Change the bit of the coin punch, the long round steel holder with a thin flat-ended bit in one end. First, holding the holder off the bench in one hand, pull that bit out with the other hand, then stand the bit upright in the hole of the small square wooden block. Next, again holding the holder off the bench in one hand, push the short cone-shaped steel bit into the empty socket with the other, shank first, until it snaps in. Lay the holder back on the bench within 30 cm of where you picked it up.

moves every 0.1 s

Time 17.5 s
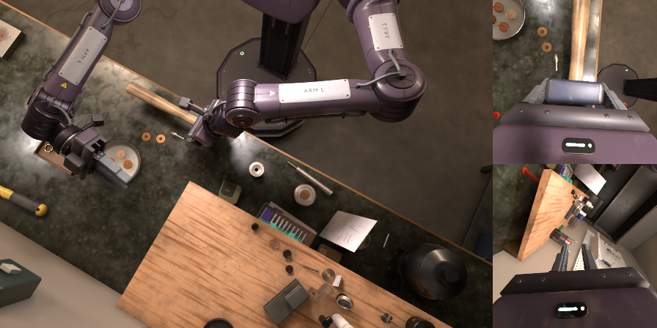C579 R438679272578518440550424541026e429672380 L470721319459589522548500588095e573647315

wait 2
L502496501
hold
L502496501501500501500
hold
L501496501500500501500
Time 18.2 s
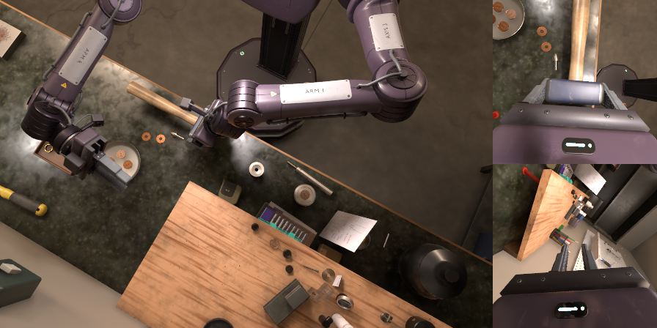C579 R438679272578518440550424541026e429672380 L470721319459588523548499588095e573647315

hold
L506494504500495500500
L515491507500486500500
L524488511500478499500
L531487513500473499500e528498506
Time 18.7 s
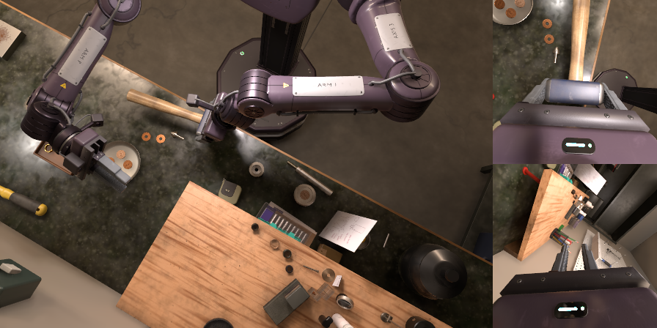C579 R438679272578518440549424541026e428672380 L476719322457589514529499596095e581648316

L532487513500470499500e525496507
L530489512501469498500e517495507
L527491510501468498500e508494506
L524494508501468498500e502493504
L523495507501469498500e495492502
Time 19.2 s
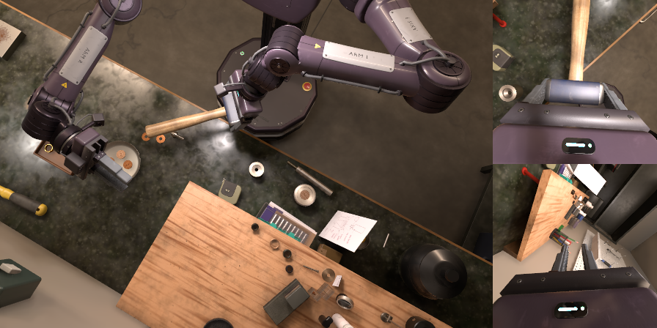C579 R438679272578518440550424542026e429672380 L492716327460591488469499595095e591644319

L523495507502468498500e490489502
R503505504501501499500 L522495506502468498500e486477506
R505515503503501497500 L521497506501468498500e483465512
R507522502505501495500 L518497503501467498500e479461516
R507527502506502494500 L514498499502467498500e475466516
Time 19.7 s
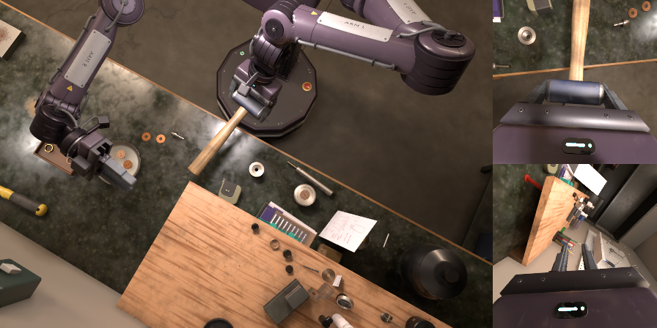C579 R440685271578517440547420537026e429675380 L503716329478593471419499558095e583630323

R507528501506503494500 L510499496502467499500e474472515
R507529501506503494500 L507500494502467499500e474481511
R508529501506502494500 L505501488502474500500e481498501
R508529501506502494500 L502502480501485500500e493508495
R509526501506502495500 L500502474500493500500e499509495
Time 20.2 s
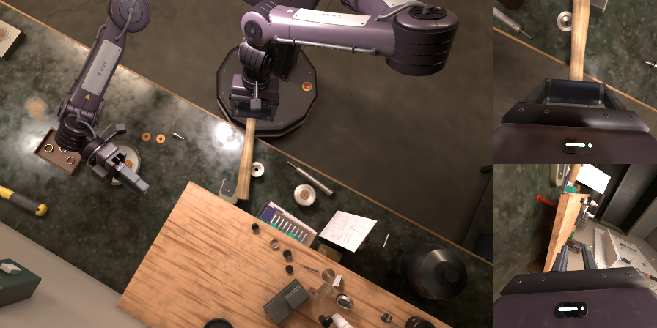C579 R442702270577515438538411525026e431683380 L506718323496595468401500510095e574623326

R508522501505502496500 L499501472e501508496
R505514502503502497500 L498500472e502507496
L499500472e500506497
L498500471e500505497
R502498505500500500500 L497500471e497506496
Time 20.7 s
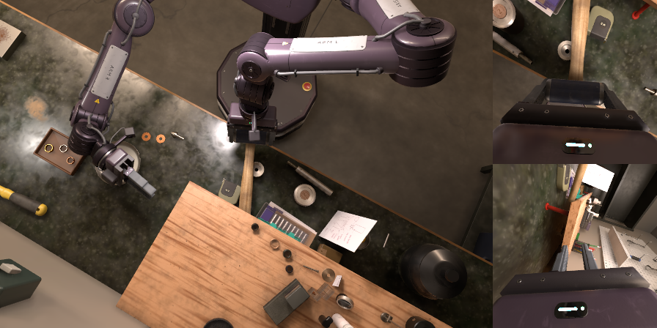C579 R444710269576515437534408520026e432687381 L505721306497595468400500509095e576627324

R502498504 L497500471e496506496
L498500471e495506497
L498499473498500501500e494505498
L498498476
L499497484
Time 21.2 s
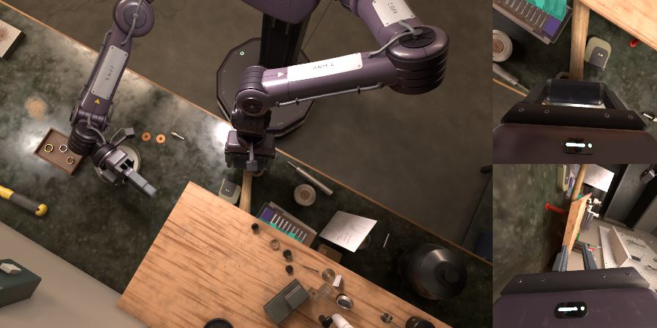C579 R444710269577515437534408520026e432687381 L504723291497595468400499508095e575630322

L499497494
hold
hold
hold
L501495502498500500500
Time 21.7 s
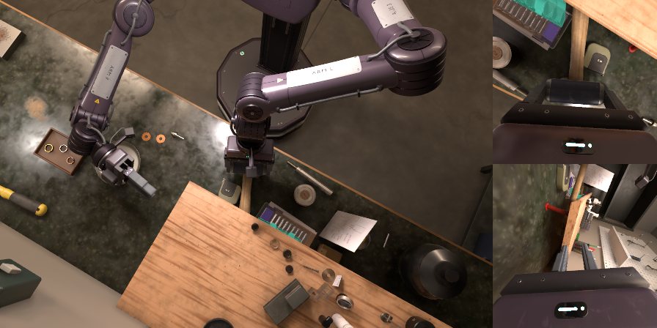C579 R444709269577515437534408520026e432687381 L504723287496594467400499509095e575630322

R502498505
R502497506
hold
hold
hold
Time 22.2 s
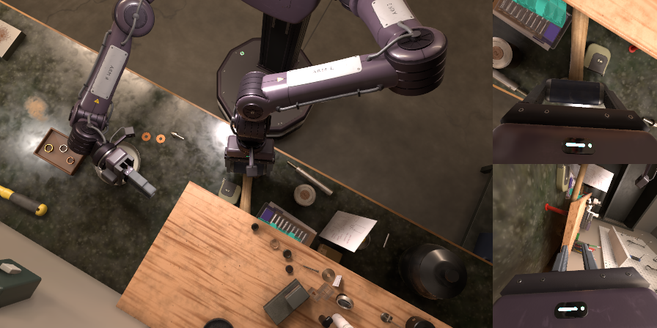C579 R444709270577515437534408520026e432687381 L504723287497594466400499509095e575630322

L499497491
L498498480
L498498475499499500500
L498498476
L499498477
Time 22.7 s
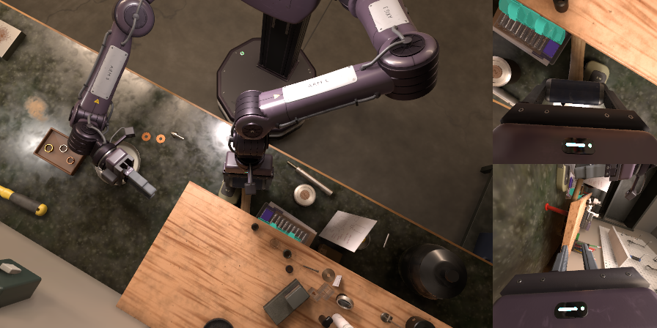C579 R444709270577515437534408520026e432687381 L503724277497594466400499508095e572632321

L500497479
L503496485499504500500e499510495
L505495491499508500500
L504496497499508500500
L500495502499506500500
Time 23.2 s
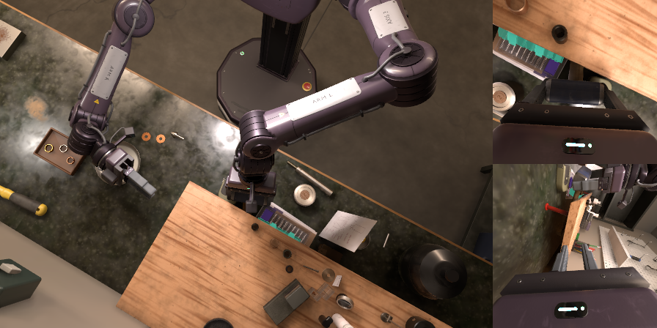C579 R444709270577515438534408520026e432687381 L504725268494594467401500517095e574636319

L497495506499506500500
L497495506499506500500
L497495506500505500500
L497496506500505500500
L497496506499506500500
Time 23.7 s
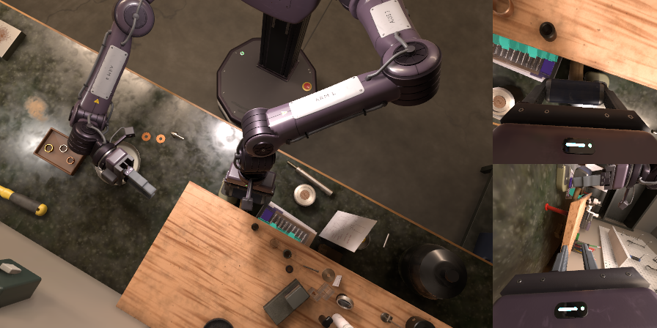C579 R444709270577515437534408520026e432687381 L503725270491594468404500527095e575635319

L498495506499505500500
L499495505499503500500
hold
hold
hold
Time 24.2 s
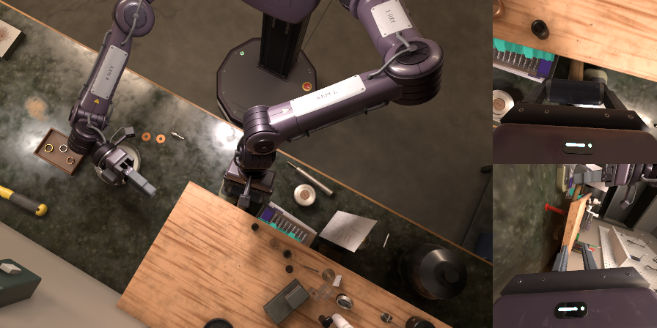C579 R444709270577515437534408520026e432687381 L502725271489594468405500532095e576635319

L506495493500505501500e504507497
L511495486500509501500e511512496
L510496490499509500500
L504496500499508500500
L499494505499508500500
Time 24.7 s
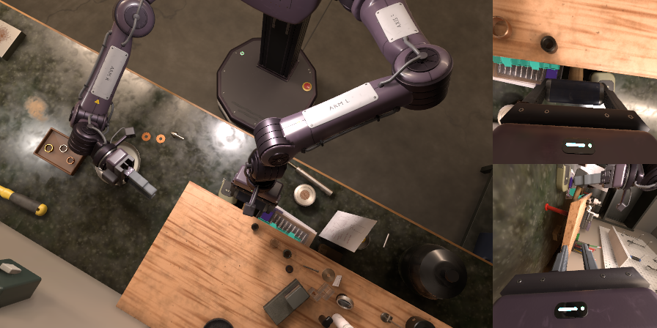C579 R445709269577515438534408520026e432687381 L506725267485594470411500545095e581638319

L498493506499508500500
L499494506500508500500
L500495505500508500500
L500496505499508500500
L500495505499508501500
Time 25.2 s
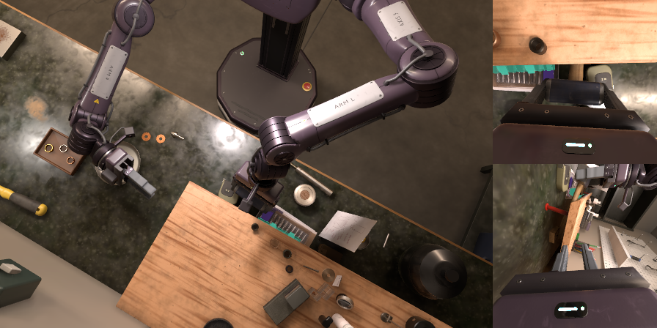C579 R444709270577515437534408520026e432687381 L505725269481594473419500558095e583638319

L500495506500508501500
L500495506500507500500
L500495506500507500500
L499495505500508500500
L500495505499508500500
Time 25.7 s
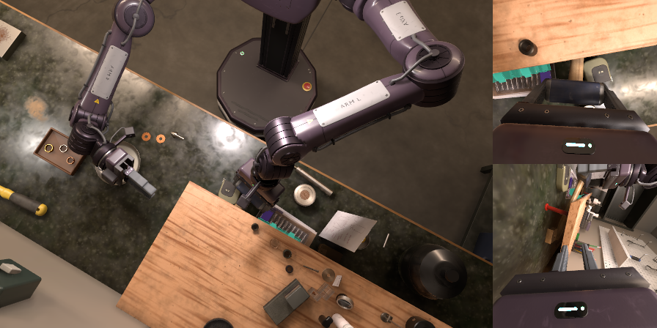C579 R444709270577515438534408520026e432687381 L505724271477595477429500570095e586638320

L500494505499508500500
L500494506500508500500e500507497
L500494505500508501500e501508497
L501496505499507501500
L501495505499507500500
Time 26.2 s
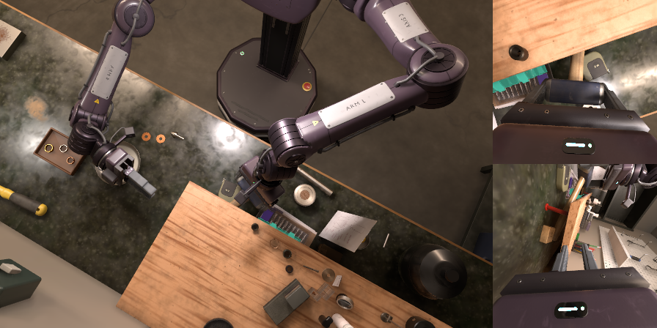C579 R444709270577515438534408520026e432687381 L505724272474595481439500579095e588640320

L500494506500508500500
L500494505500508500500
L500495505499508500500
L500495505499508501500
L501495506500508501500
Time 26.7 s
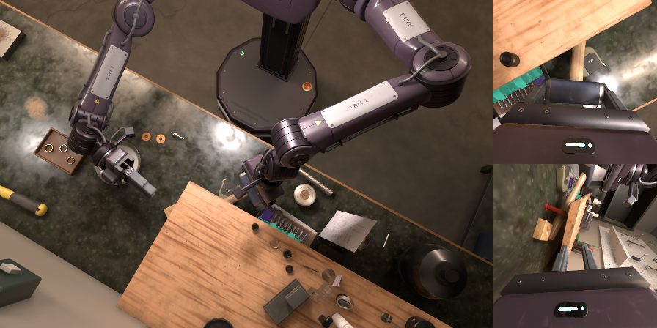C579 R444709270577515438534408520026e432687381 L505723274472595485454500589095e590640320

L501494505500507500500
hold
hold
hold
hold
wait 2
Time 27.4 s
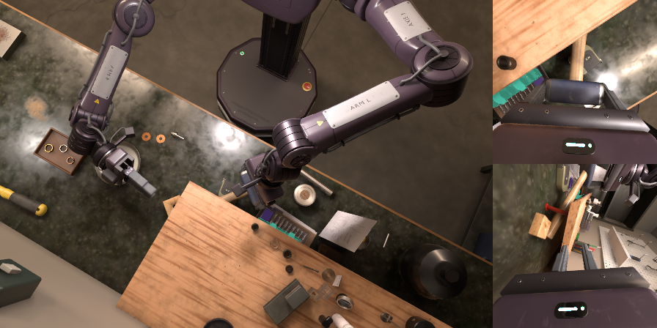C579 R444709270577515437534408520026e432687381 L505723275471595487459500591095e590639320

L500495503500501501500
L499495503
hold
L499496502499500500500
L500496502
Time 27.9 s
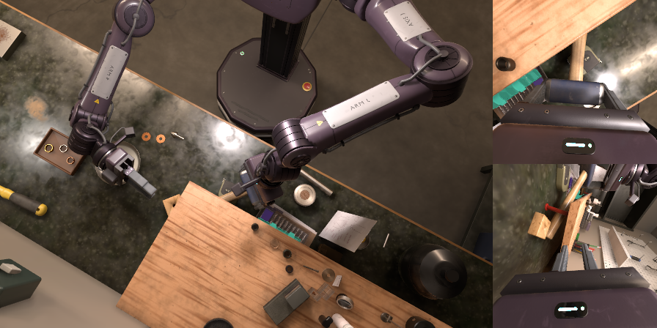C579 R444709270577515438534408520026e432687381 L505723275471595488460500592095e590639320

hold
L506494504
L515493507499500502500
L523492510e523509505
L527492512e526512506
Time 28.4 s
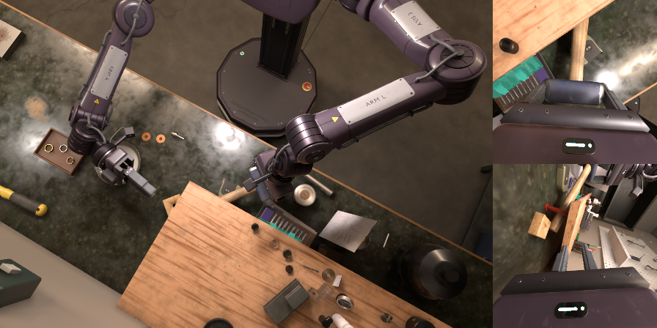C579 R444709270577515438534408520026e432687381 L512722278470594487460500592095e597641322

L529492513500500502500e527508510
L530492514e529508513
L532491517499500501500e529510515
L532491519499501501500
L531491524499502501500
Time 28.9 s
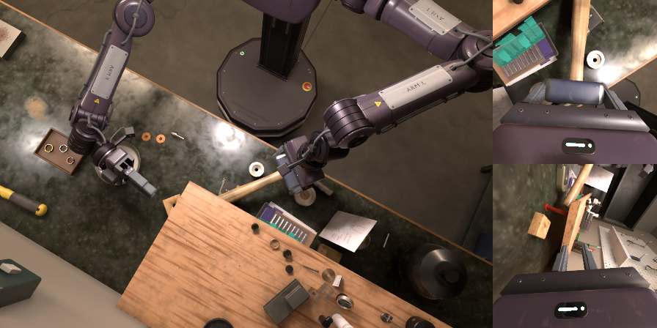C579 R444709270577515437534408520026e432686381 L529719286468594486461500592095e615648331

L529492530499504501500
L514491534499508502500
L491491536500514502500
L471492533500518502500
L458493528500519502500e478479484
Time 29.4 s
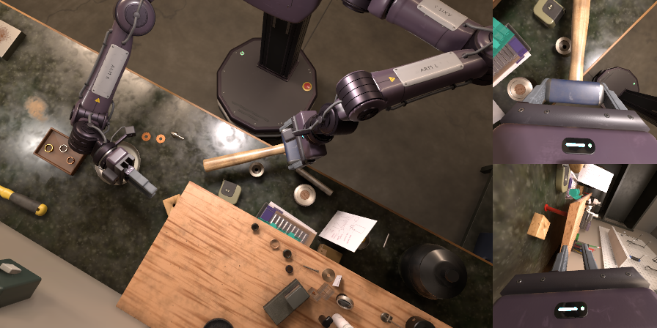C579 R445709270577515437534408520026e432686381 L527717303462592494483500599095e623653337

L453495523500519503500e469477480
L452496520499519503500e466479479
L452498519500518504500e460482479
L452498517500518504500
L451500515500518504500
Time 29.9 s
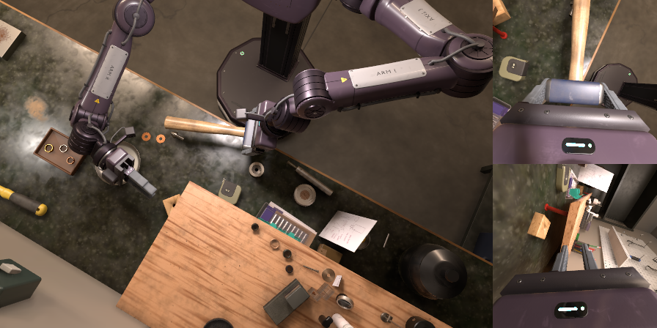C579 R445709270577515438534408520026e432687381 L501718313459591508518500598095e605642326

L451501514501517504500
L452503513501516503500
L453507512500514503500
L456510512500512503500e451501490
L462514511501510502500e454504493
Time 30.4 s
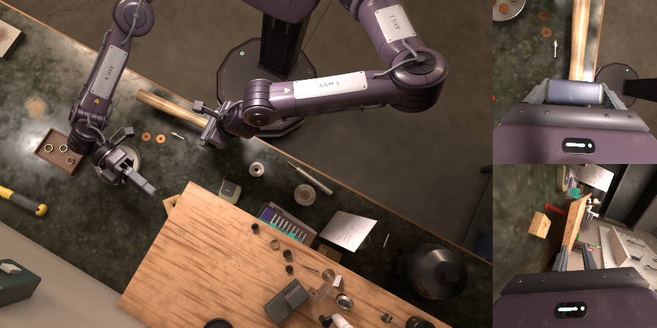C579 R444709270577515437534408520026e432686381 L475724318459589520544500590095e579640318

L473516508500507502500
L488517504
L498514501
L501510501
L501504501
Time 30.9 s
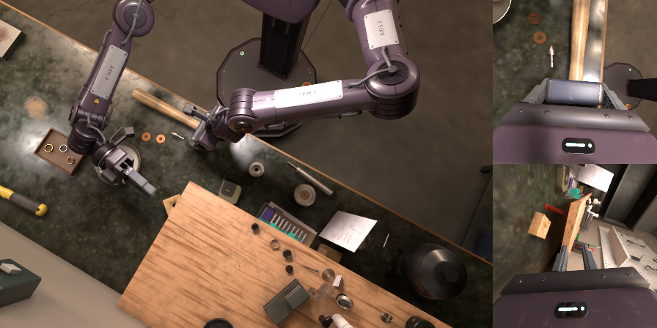C579 R444709270577515437534408520026e432686381 L470733320459589522548500588095e570645316

L501499501
hold
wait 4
L501497500
L501497500501500500500
hold
